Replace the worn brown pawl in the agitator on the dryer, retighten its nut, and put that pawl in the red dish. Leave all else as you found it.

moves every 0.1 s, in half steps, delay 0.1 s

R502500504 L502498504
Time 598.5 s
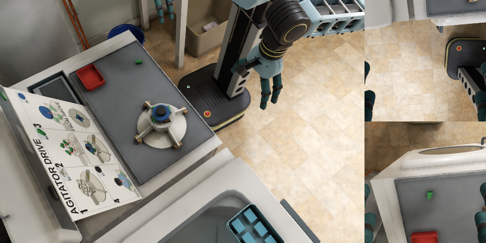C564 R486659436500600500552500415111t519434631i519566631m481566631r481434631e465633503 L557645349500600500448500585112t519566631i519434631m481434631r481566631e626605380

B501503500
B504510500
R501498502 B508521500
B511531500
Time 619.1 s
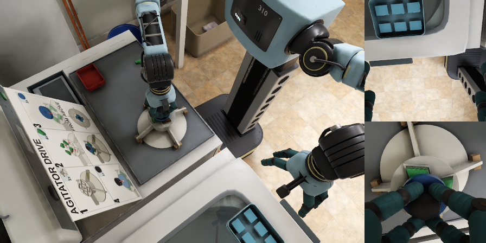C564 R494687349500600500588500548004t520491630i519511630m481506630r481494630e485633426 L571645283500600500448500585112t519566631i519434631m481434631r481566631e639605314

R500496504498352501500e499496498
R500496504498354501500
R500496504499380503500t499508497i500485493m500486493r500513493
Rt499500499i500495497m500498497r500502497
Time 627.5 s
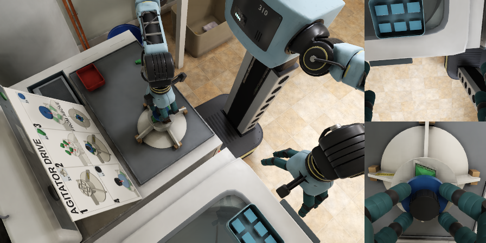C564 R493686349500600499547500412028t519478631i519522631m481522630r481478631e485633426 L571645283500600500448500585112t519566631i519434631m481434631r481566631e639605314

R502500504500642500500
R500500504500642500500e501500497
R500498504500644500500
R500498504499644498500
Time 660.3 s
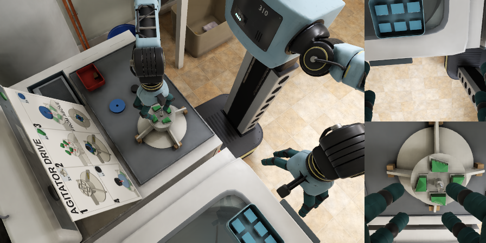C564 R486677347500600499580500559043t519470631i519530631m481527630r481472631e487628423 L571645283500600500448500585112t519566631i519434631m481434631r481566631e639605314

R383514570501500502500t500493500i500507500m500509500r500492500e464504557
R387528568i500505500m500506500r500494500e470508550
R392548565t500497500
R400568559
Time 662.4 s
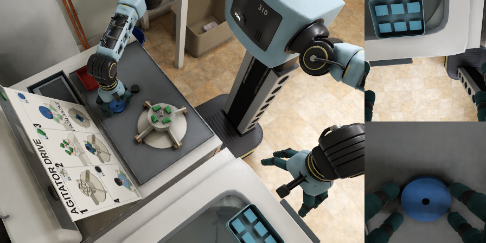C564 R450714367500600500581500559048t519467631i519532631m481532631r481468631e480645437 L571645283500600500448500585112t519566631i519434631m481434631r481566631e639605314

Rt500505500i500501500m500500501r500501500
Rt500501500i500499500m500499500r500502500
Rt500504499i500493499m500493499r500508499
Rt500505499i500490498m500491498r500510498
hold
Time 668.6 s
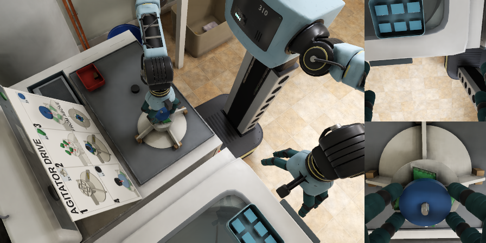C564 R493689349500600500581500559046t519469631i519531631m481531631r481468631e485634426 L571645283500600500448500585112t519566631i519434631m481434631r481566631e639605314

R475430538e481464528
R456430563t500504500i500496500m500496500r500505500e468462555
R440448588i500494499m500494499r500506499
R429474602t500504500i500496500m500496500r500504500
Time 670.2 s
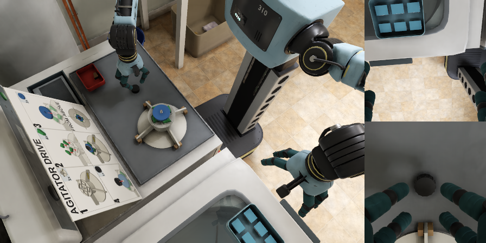C564 R466701386500600500581500559032t519476631i519524631m481524631r481476631e472638463 L571645283500600500448500585112t519566631i519434631m481434631r481566631e639606314

R502500504
hold
R502508504t500503499i500497499m500497499r500504499
R499524503t500507498i500490498m500491498r500510498
R499544503t500503499i500496499m500496499r500504499
R499560503t500507498i500490497m500490497r500510497
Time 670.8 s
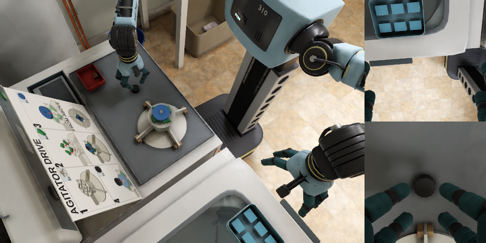C564 R466702386500600500581500559025t519479630i519521630m481521630r481480630e472639463 L571645283500600500448500585112t519566631i519434631m481434631r481566631e639606314

R499560503t500497501i500504501m500504501r500496501
R499550503i500505502m500505502
R500534504t500502501i500500502m500500502r500501502
Rt500504501i500497501m500498501r500503501
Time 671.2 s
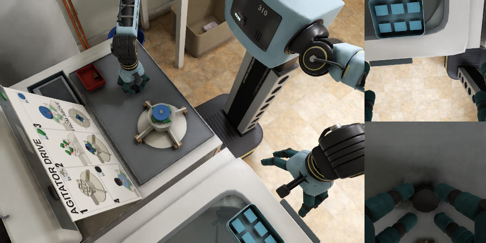C564 R465712386500600500581500559025t519479631i519520631m481520630r481481630e473644461 L571645283500600500448500585112t519566631i519434631m481434631r481566631e639606314

R502508504t500504500i500496500m500496500r500504500
Rt500505500i500495500m500496500r500505500
Rt500505500i500495500m500496500r500505500
Rt500505500m500496500r500505500
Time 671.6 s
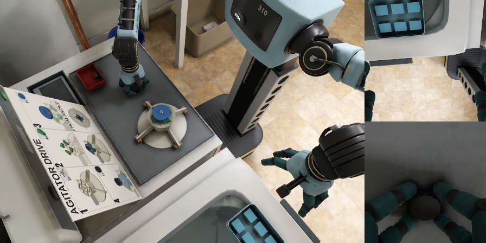C564 R465714386500600500581500559015t519484631i519515631m481516631r481485631e473644462 L571645283500600500448500585112t519566631i519434631m481434631r481566631e639606314

Rt500505500i500495500m500496500r500505500
Rt500505500i500495500m500496500r500505500
R501494502t499500500i500494500m500501500r500506500
R499482503t500502499i500498499m500499499r500503499
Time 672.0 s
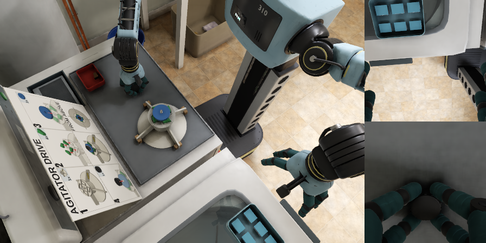C564 R465714386500600500581500559006t519490632i519512632m481513631r481488632e473644462 L571645283500600500448500585112t519566631i519434631m481434631r481566631e639606314

R499470503t500507497i500491496m500491497r500509496
R500462504t500512495i500484492m500483493r500516492
R502468504t500513494i500479489m500479490r500520489
Rm500481491
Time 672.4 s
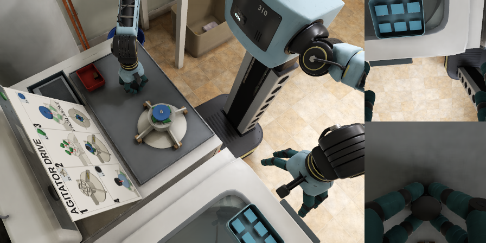C564 R465710386500600500581500559003t519492631i519511631m481511631r481490631e473643462 L571645283500600500448500585112t519566631i519434631m481434631r481566631e639606314

hold
Ri500482491
hold
hold
R503470501
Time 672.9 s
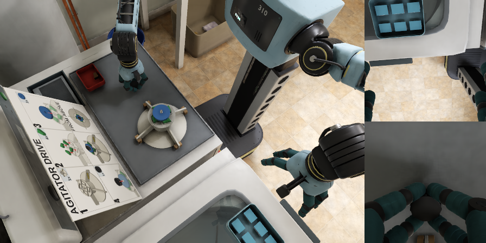C564 R465708386500600500581500559000t520493630i519510631m481510630r481491631e473642462 L571645283500600500448500585112t519566631i519434631m481434631r481566631e639606314

R505440497e497468499
R513406486500498500500
R523390475500496500500
R536388456500494500500
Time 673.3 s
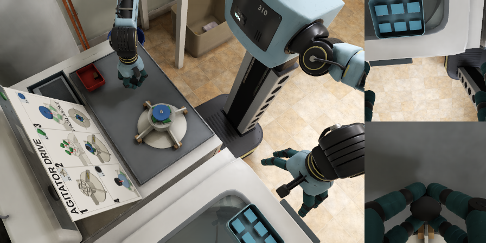C564 R466700386500600500581500559000t520493630i519510631m481510630r481491631e472638462 L571645283500600500448500585112t519566631i519434631m481434631r481566631e639606314

R547394439500494500500
R559412424500492500500
R569428412500492500500
R575450402500492500500e531474400
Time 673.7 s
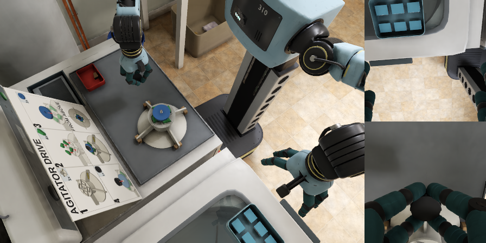C564 R473683377500600500579500562000t520493630i519509631m481510630r481492631e473631453 L571645283500600500448500585112t519566631i519434631m481434631r481566631e639606314

R580470397499492498500e541478393
R581486397
R577498401498494501500
R559514426
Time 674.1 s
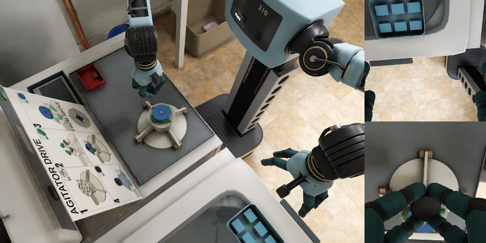C564 R485676360500600500576499565000t520493630i519509631m481510630r481492631e479628436 L571645283500600500448500585112t519566631i519434631m481434631r481566631e639606314

R538526455498496501500
R518526482
hold
hold
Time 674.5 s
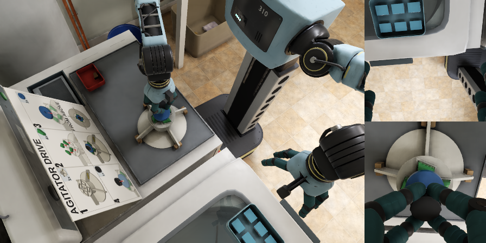C564 R493679349500600501574500567000t520493630i519509631m481510630r481492631e485629426 L571645283500600500448500585112t519566631i519434631m481434631r481566631e639606314

hold
hold
R501512502
R501524502
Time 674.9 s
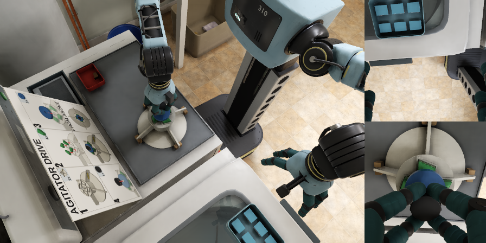C564 R493680349500600500574500567000t520493630i519509631m481510630r481492631e485629426 L571645283500600500448500585112t519566631i519434631m481434631r481566631e639606314

R499530503
R499526503
R499520503
R502516504
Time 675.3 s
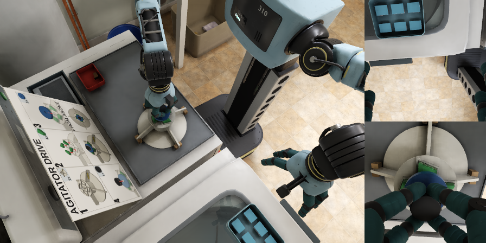C564 R493684349500600500574500567000t520493630i519509631m481509630r481492631e485632425 L571645283500600500448500585112t519566631i519434631m481434631r481566631e639606314

hold
R502504504
hold
hold
R501502502500544500500
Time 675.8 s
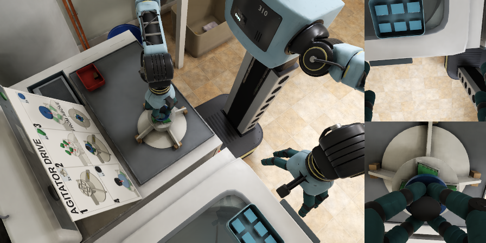C564 R493686349500600500574500567000t520493630i519509631m481509630r481492630e485633426 L571645283500600500448500585112t519566631i519434631m481434631r481566631e639606314

R501502502500586500500e503500496
R502502504500622500500
R502502504500634500500
R502502504499638498500e501498502
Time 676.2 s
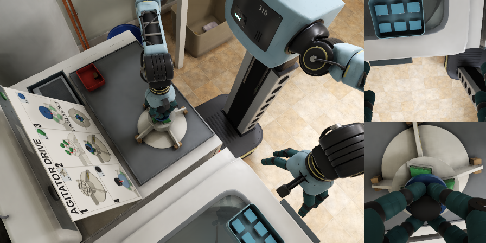C564 R493686349500600500593500536000t520493630i519509631m481509630r481492630e485632425 L571645283500600500448500585112t519566631i519434631m481434631r481566631e639606314

R502502504499638498500
R502502504499638498500
R502502504500638500500
R502502504500638500500e503498496
